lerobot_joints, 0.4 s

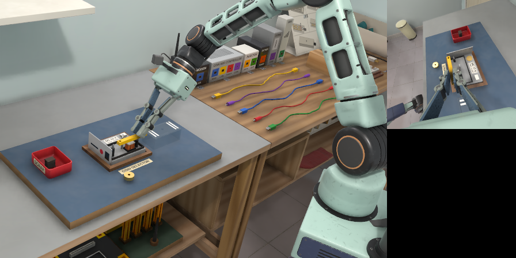R joints 33 34 19 102 40 51 65, 564 18 110, 22 61 -76, 94 -34 0, 10. Torso joints 286. Camera 83 977 757, 29 -81 -50, -90 -41 15
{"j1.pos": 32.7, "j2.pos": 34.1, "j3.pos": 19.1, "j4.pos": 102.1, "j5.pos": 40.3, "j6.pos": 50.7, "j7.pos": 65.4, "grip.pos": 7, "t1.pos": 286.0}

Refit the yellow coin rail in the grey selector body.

{"j1.pos": 32.6, "j2.pos": 36.4, "j3.pos": 20.3, "j4.pos": 98.8, "j5.pos": 38.8, "j6.pos": 50.2, "j7.pos": 67.5, "grip.pos": 0, "t1.pos": 286.4}
